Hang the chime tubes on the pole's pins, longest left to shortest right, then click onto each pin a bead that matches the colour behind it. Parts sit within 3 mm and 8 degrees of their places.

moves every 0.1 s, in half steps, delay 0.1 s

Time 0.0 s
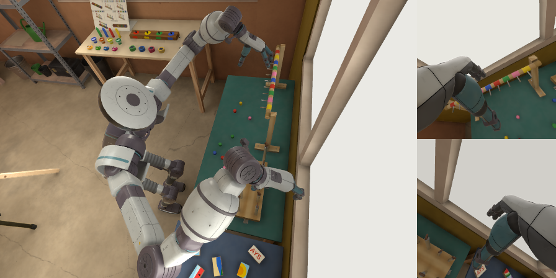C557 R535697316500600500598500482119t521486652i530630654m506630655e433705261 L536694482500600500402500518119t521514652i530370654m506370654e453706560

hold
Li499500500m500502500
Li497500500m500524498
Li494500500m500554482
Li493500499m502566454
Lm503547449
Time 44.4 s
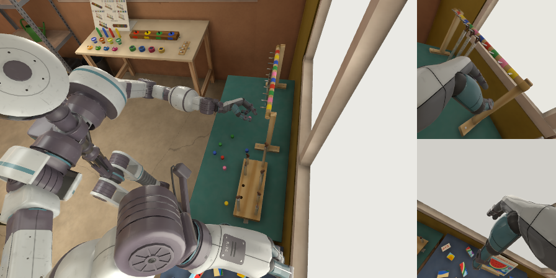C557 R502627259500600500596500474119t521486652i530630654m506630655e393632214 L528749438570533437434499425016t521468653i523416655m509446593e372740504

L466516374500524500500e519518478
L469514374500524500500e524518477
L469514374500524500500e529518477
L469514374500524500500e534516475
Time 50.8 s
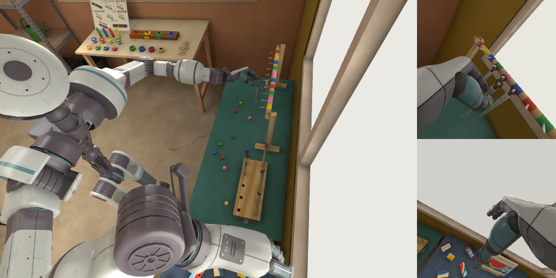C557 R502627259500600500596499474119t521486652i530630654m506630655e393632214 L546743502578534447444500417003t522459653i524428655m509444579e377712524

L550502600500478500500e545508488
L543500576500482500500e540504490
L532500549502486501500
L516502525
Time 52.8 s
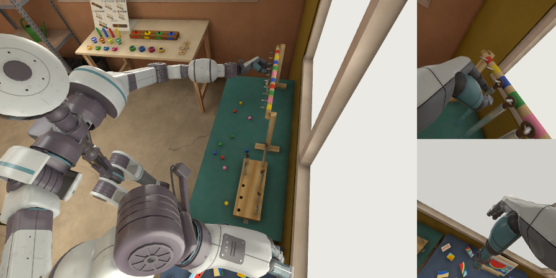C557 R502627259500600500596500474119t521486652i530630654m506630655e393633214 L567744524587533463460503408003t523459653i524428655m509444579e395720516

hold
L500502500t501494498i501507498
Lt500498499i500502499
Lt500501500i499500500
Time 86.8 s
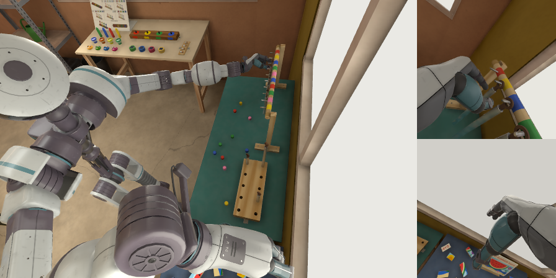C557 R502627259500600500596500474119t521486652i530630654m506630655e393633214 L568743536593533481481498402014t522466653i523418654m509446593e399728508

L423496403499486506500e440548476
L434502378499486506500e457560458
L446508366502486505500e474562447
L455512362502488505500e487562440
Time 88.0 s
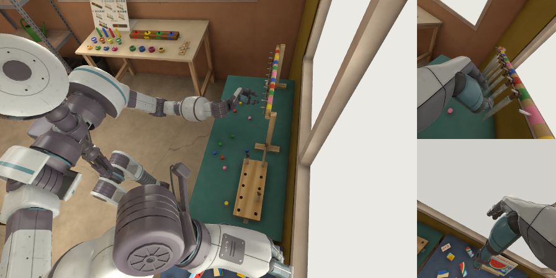C557 R502627259500600500596500474119t521486652i530630654m506630655e393632214 L538746465591542503504498400014t522466653i523418654m509446593e389758477

L474508356498492504500e528538399
L475508354500492504500e528534394
L477508353500492504500e531528389
L480506353500490504500e533522386
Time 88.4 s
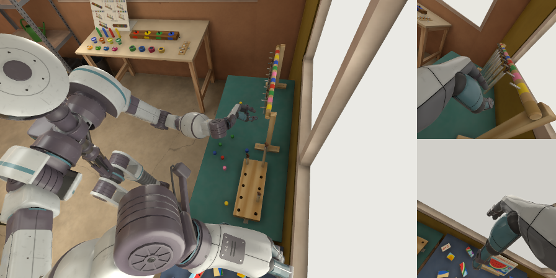C557 R502627259500600500596500474119t521486652i530630654m506630655e393633214 L532747438589544508510498401014t522466653i523418654m509446593e394765457

L482508353500490504500e534516382
L488508355500490504500e536508379
L501508360500490504500e542500377
L519508369500488504500e551488377
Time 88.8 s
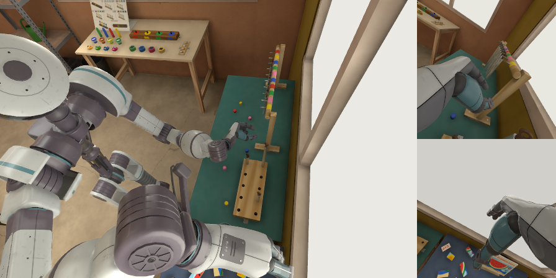C557 R502627259500600500596500474119t521486652i530630654m506630655e393633214 L528749409587547514517499401014t522466653i523418654m509446593e401769434

L529514397501488507500e552482396
L538512434502490505500
L531510469500494504500
L516506491
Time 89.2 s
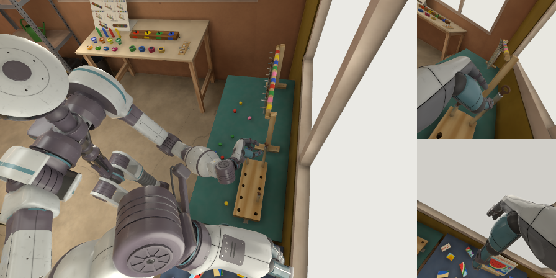C557 R502627258500600500596500474119t521486652i530630654m506630655e393632214 L534751388584549522525500403014t522466653i523418654m509446593e411765414

hold
hold
hold
hold
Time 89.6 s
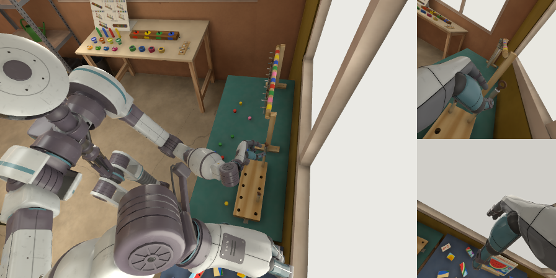C557 R502627259500600500596500474119t521486652i530630654m506630655e393632214 L536751387583550523526500403014t522466653i523418654m509446593e413765411

hold
L512506502t500497500i500502500
L522510505500502500500t500495500i500503500
L527514505i500503500
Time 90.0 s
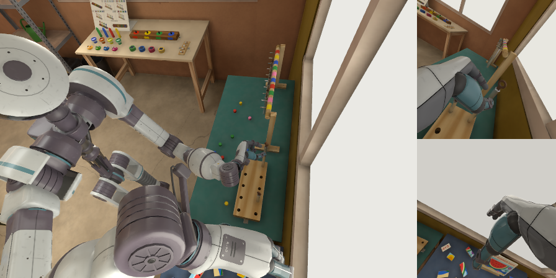C557 R502627259500600500596500474119t521486652i530630654m506630655e393632214 L536752387583550522526500403013t522465653i523418654m509446593e413764411

L522514505500502500500t499496500i500504500
Lt499496500
L505502503t500496500i501504500
Lt500496500i500504500
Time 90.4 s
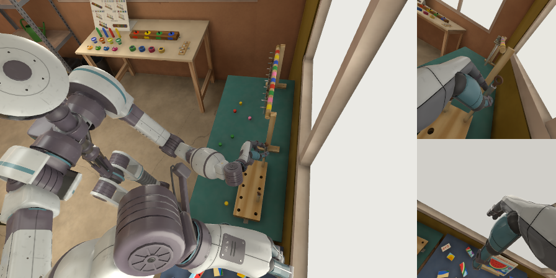C557 R502627259500600500596500474119t521486652i530630654m506630655e393632214 L541754388584550521525500403005t521460653i523422655m509446593e415764411

Lt500496500
Lt500498499i500501499
L500496500t501495498i501504498m500500498
L500480500t501492497i501508497m500501496
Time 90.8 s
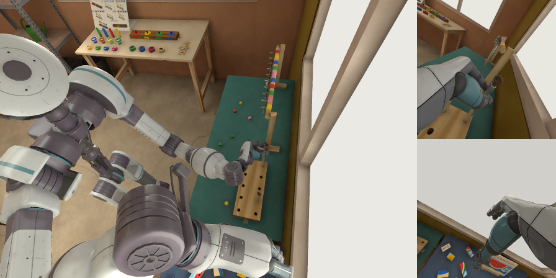C557 R502627259500600500596500474119t521486652i530630654m506630655e393632214 L541754388584550521525500403002t521457654i524424655m509446593e415764412

L500456500i501508498e515494501
L500436500m500500496e521490503
L498426508500502500500m500500496e523490508
L490420543500508500500m500500496e508498536
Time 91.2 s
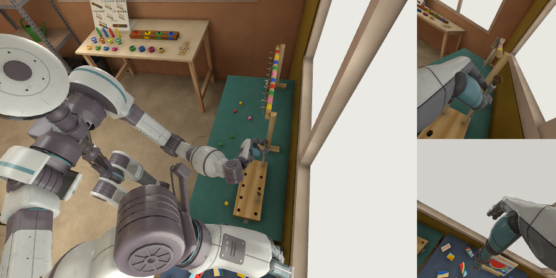C557 R502627259500600500596500474119t521486652i530630654m506630655e393633214 L541747388584550521525500403000t521456653i524425654m509446589e417763412

L481422581500514500500m500500496e491506575
L475430609500518500500e478510604
L471442621501522498500m500500496e467510619
L473452629501524498500e458506627
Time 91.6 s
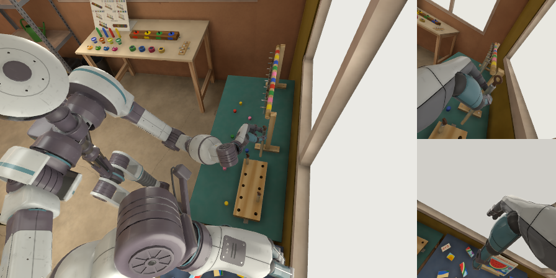C557 R502627258500600500596500474119t521486652i530630654m506630655e393632214 L538732401585550514516500401000t521456653i524425654m509446584e417763424

L477460631500524500500m500499497e453500632
L487464632500526500500e449490636
L494476633501528498500e440482640
L502484638501530498500m500499499e432472645
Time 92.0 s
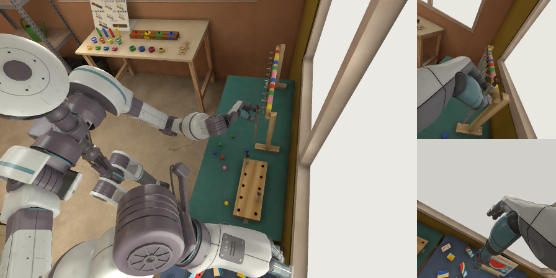C557 R502627259500600500596500474119t521486652i530630654m506630655e393632214 L533723426586551499499500400001t521456653i524425654m509445580e407763450

L509490639500532500500e428460645
L515496640500534500500e425450642
L519504640500534500500e425442634
L525512639500534500500e429432626
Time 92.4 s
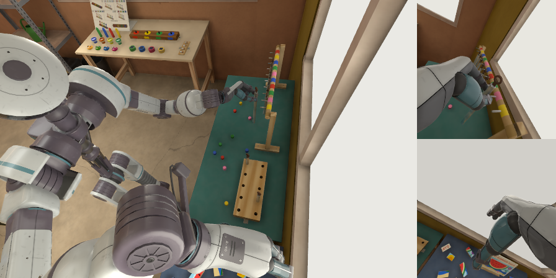C557 R502626259501600500596499474119t521486652i530630654m506630655e393632214 L534721453584550480477500403001t521456653i524425654m509444579e394755478

L530512637498534499500e438422619
L532516638498532499500e448414608
L532522638500530500500e459408601
L533524636501526498500e473402592
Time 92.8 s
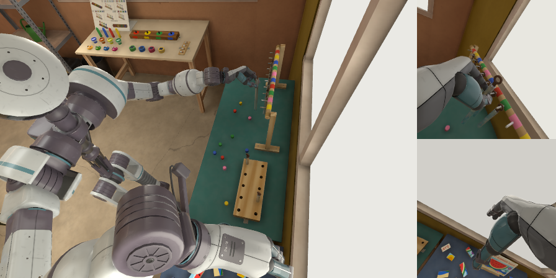C557 R502627259500600500596500474119t521486652i530630654m506630655e393633214 L539723479577550460454500411001t521456653i524425654m509444579e381740502

L534528635500524500500
L537536634500520500500
L538534632500516500500
L535540624500510500500e528382558
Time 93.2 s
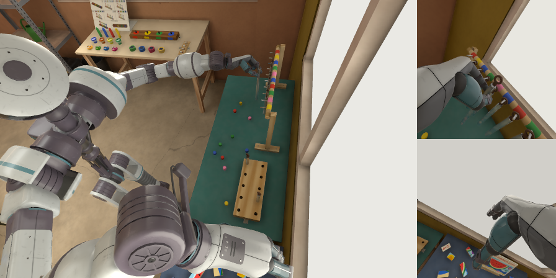C557 R502627259500600500596500474119t521486652i530630654m506630655e393633214 L545728504569550447439500421001t521456653i524425654m509444579e378718520

L532540613500506500500e539376551
L529540598e548384537
L527534585e546430516
L526528573e537502491
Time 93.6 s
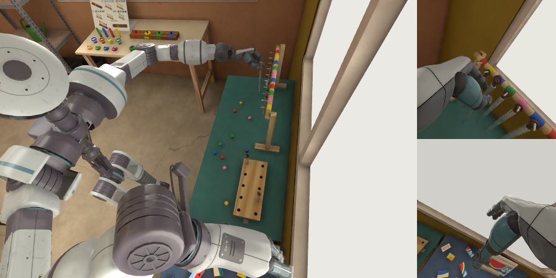C557 R502627259500600500596500474119t521486652i530630654m506630655e393632214 L552735526565549443434500425001t521456653i524425654m509444579e385693531

L525526568499500502500e531560472
L526528562499502502500e538580459
L528528556500504500500e549570456
L531522551501504498500e557552458
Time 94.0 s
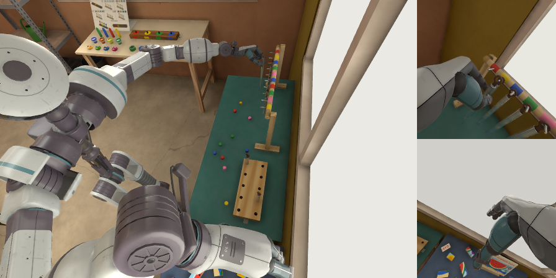C557 R502627259500600500596500474119t521486652i530630654m506630655e393633214 L556740540565550442434499425001t521456653i524425654m509444579e393700527

L532522547503504499500e565536460
L535520537502506501500e574528456
L532512524500506500500
L519508511
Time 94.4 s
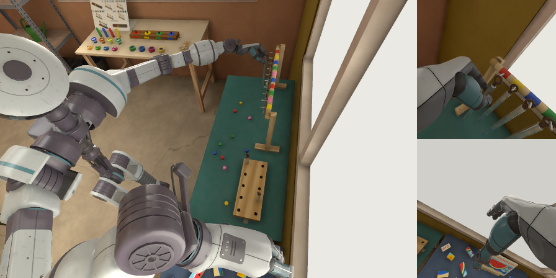C557 R502627259500600500596500474119t521486652i530630654m506630655e393632214 L563744549562550440431500428001t521456653i524425654m509444579e406709518

hold
hold
hold
hold
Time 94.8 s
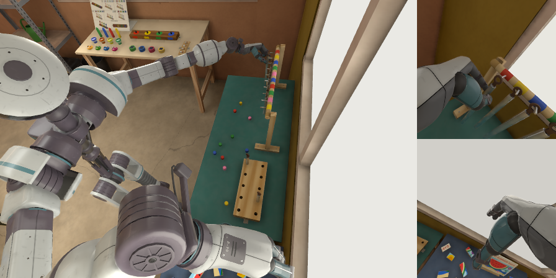C557 R502627259500600500596500474119t521486652i530630654m506630655e393632214 L566745551561550439429500429001t521456653i524425654m509444579e412710515

hold
L506500497500496500500
L512500495497494501500
L523500492497494501500
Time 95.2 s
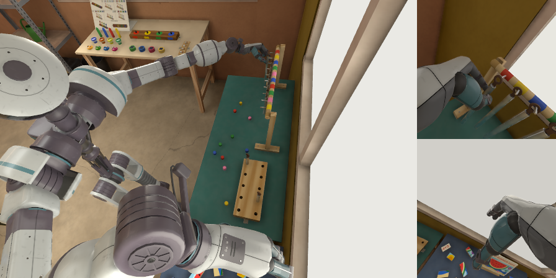C557 R502627259500600500596500474119t521486652i530630654m506630655e393633214 L566745551562550439430500428001t521456653i524425654m509444579e411710515

L530502491
L534502489
L530504491
L518504496
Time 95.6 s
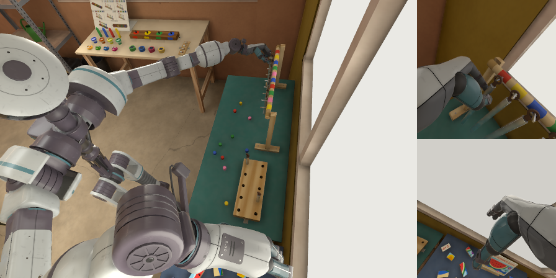C557 R502627259500600500596500474119t521486652i530630654m506630655e393632214 L571745549563549440432499427001t521456653i524425654m509444579e416710513

L507504499500498500500
hold
hold
hold
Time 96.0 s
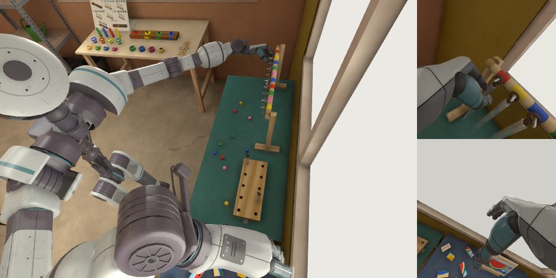C557 R502627259500600500596500474119t521486652i530630654m506630655e393632214 L574746548564549441432499426001t521456653i524425654m509444579e419710511

hold
Lt502495499i501505499
Lt500498500i500502500
Lt499500500i500499500
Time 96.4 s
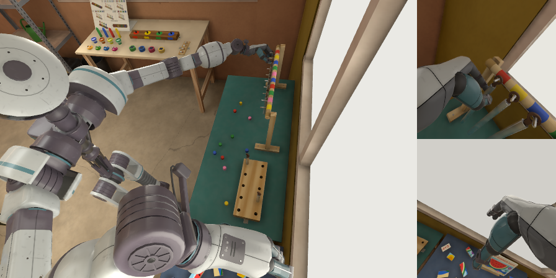C557 R502627259500600500596500474119t521486652i530630654m506630655e393632214 L574746548564549441433499426001t521456653i524425654m509444579e419710511

Lt499500500
L500502500t500501500i500499500
Li500499500
Lt500503500i499497500
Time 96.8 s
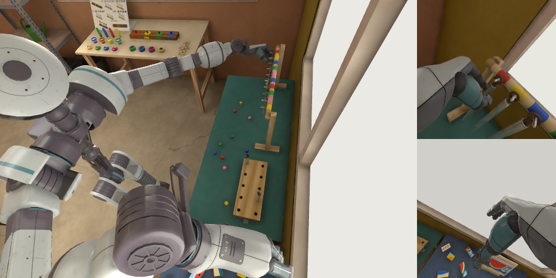C557 R502627259500600500596500474119t521486652i530630654m506630655e393632214 L573746548564549441432499426003t521458653i524423655m509444579e419710511

Lt500509500i499493500m500501503
Lm500503505
Lm500501509
Li500499500m500501509
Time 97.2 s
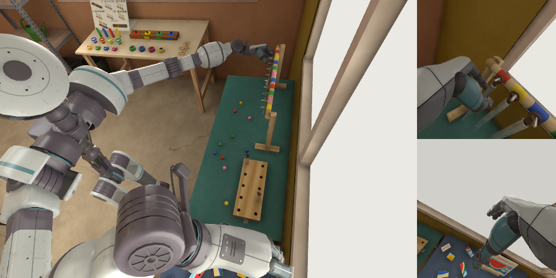C557 R502627259500600500596500474119t521486652i530630654m506630655e393632214 L573746548564549441432499426014t521466653i523417655m509447583e419710511

Lm500500503
Lt501501500m500500503
Lm500500503
hold
